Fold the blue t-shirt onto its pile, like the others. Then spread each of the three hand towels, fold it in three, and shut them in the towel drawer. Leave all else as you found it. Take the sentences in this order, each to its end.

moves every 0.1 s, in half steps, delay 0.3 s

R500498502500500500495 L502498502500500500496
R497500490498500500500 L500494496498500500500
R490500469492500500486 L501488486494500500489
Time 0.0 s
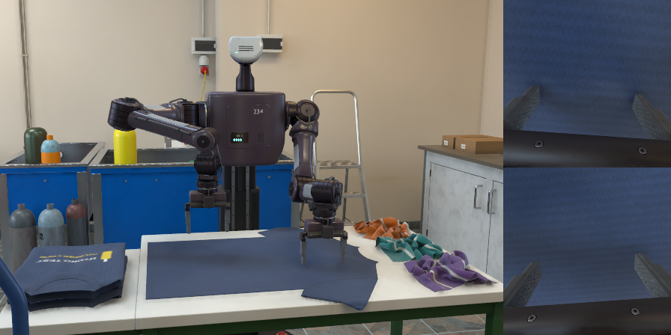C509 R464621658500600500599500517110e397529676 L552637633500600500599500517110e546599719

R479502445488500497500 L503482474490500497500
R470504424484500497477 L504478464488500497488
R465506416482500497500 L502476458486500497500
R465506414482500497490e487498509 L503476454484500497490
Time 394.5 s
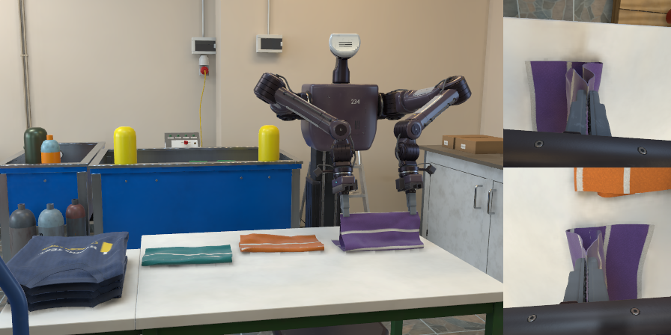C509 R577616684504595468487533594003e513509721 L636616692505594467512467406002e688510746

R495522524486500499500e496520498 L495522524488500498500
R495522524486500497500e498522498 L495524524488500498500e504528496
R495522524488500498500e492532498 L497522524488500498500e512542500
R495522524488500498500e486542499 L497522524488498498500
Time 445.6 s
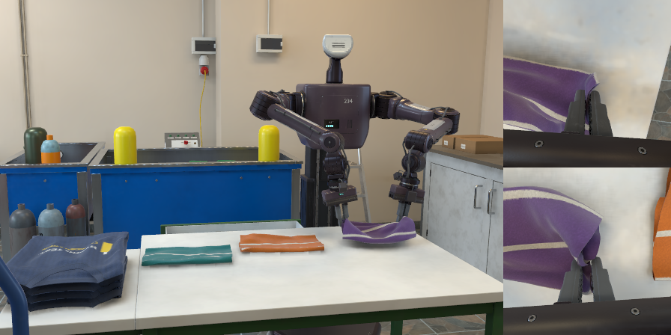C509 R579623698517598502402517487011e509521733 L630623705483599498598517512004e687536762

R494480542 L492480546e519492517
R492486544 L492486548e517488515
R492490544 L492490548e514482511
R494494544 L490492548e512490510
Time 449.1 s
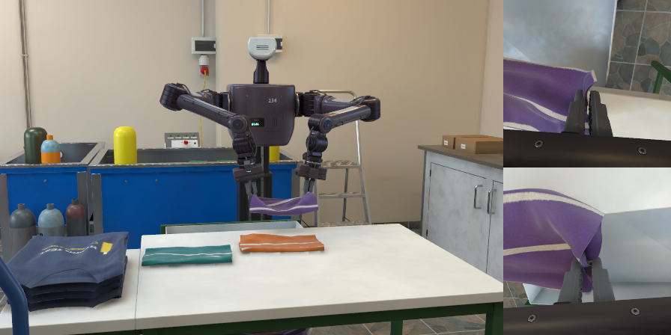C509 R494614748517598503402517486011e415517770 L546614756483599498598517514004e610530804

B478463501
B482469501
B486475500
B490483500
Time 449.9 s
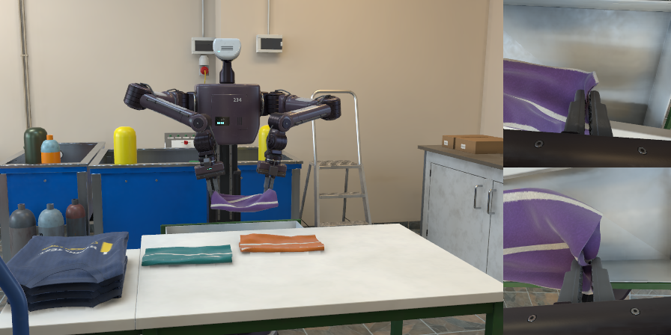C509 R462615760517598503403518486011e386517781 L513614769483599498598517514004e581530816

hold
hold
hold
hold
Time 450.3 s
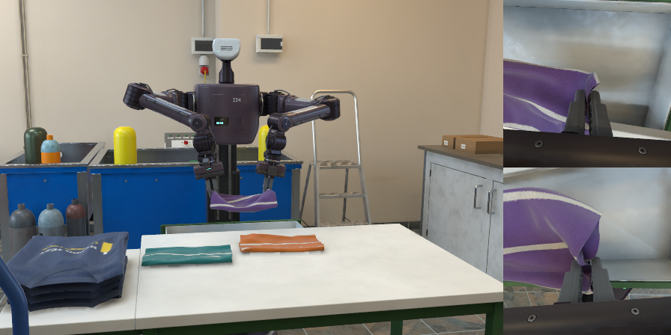C509 R463615760517599503402517486011e386517781 L514615769483598498597517514004e581530816

hold
R496514504 L496514504
R492530508 L492530508
R485548509 L487548511
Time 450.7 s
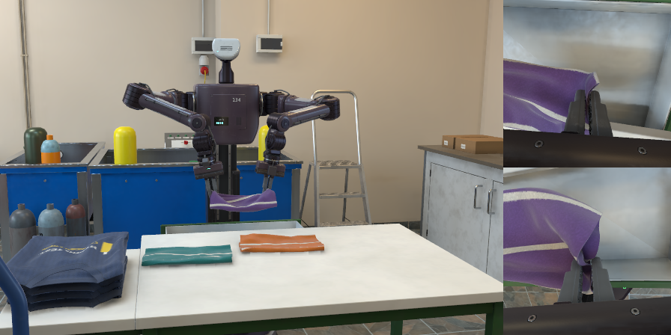C509 R462614760517598503403517486011e385517781 L513614769483599498597517514004e581530816

R483558511 L485558511
R485564511 L485564509
R489564509 L488564507
R494564506 L494564506e484528491
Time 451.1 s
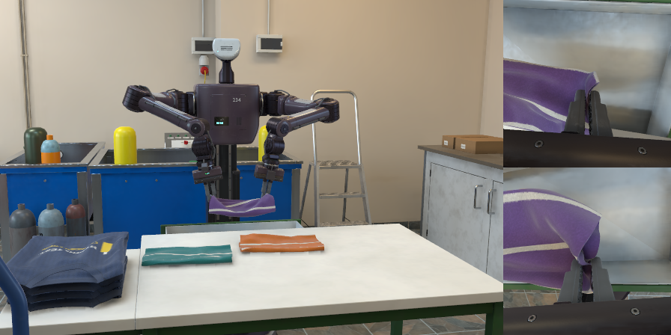C509 R460623761517599503402517486011e385522781 L511623770483599498598517514004e579535814

R498564504 L498564506e486524493
R500564502 L502566504
R498566502 L502566502
R500566502e524532493 L500566502
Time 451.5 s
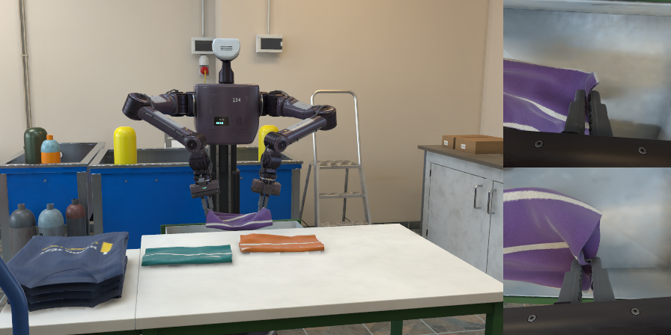C509 R458637763517599503402517486011e386530780 L509637771483599498598517514004e576541813

R500564502 L500566502
R500564502 L500564502
R498566502 L500564502
R500566502 L500564502e474530495
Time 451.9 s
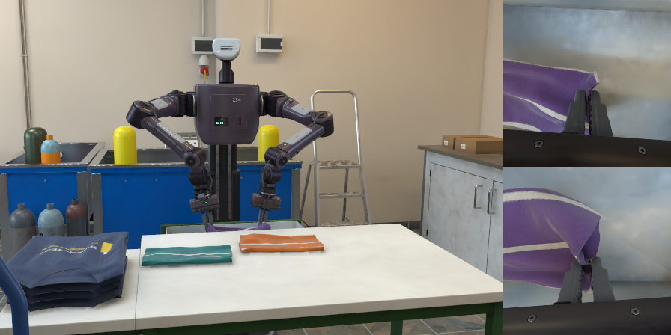C509 R458652763517598503403517486011e391537779 L509652771483599498598517514004e573549812

R500562502e516554509 L500562502e472528494
R500546502e509546511 L500546502e478524497
R498528502 L500528502
R500510500 L500510500
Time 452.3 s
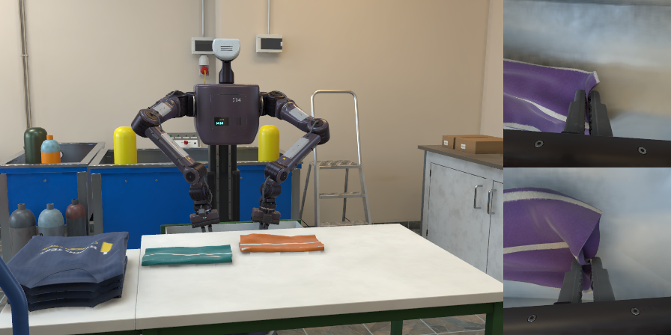C509 R458667763517599503403517486011e395548780 L509667771483599498598517514004e568556812

hold
hold
hold
hold
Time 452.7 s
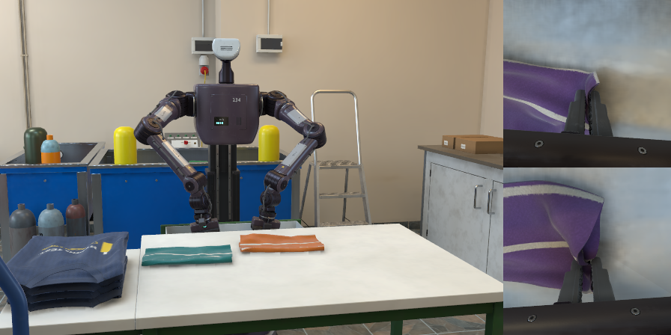C509 R458673763517598503403517486011e396551780 L509673771483598498597517514004e566558812

R500504502 L500504502
R500510502 L500510502
R500514502 L500514502
R500516502 L500516502
R500512502 L500514502
R500508502 L502510504
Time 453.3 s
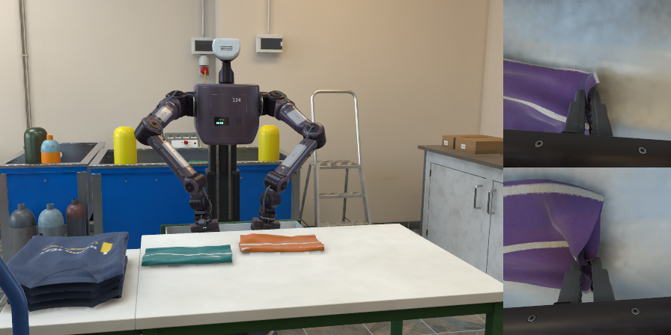C509 R458674763517598503402517486011e397552781 L509674771483598498597517514004e565559812

L500504502
hold
hold
hold
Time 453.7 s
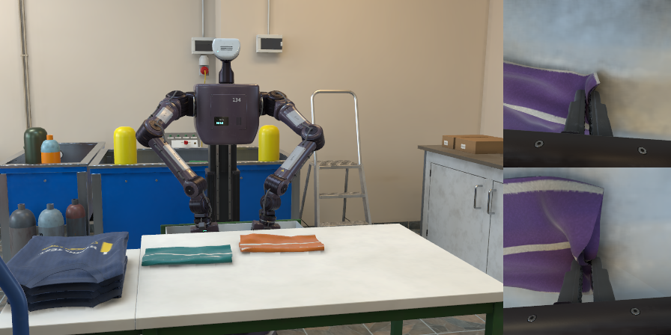C509 R458677763517598503403517486011e398554781 L509677771483598498597517514005e564561812

R500498500500500502504 L502500502500500498510
R498498500500498504510 L504500502500498496509
R496498500498498506503 L506498502500498492500
R494498502498498508512 L508498502500498492516
R492498502497498510500 L508498502500498492500
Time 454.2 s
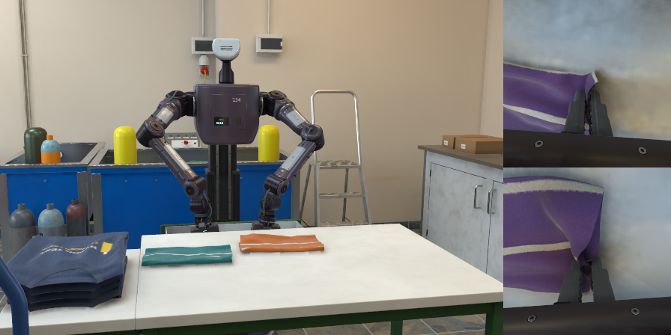C509 R458677763516599503402516485011e399554781 L510677771484599498598516515007e564561812

R492498500497498510512 L508498504501498490518
R494498500500498508500 L508498504500498492500
R492498500500498506515 L508498502500498494527
R492498502498500506500 L510498503502500494500
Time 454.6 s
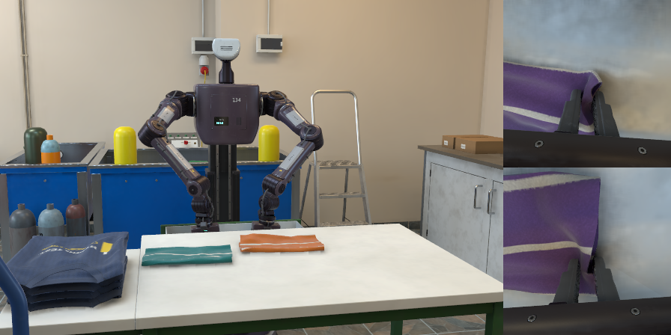C509 R456677762509600501402509484025e401553780 L511677772491600498598509516014e562560811

R490498501498500506509 L510498505502500494509
R488498499500500506500 L510498505500500494500
R490498499500500504503 L510498503500500496503
R492498500498500504500 L508498502500500496500
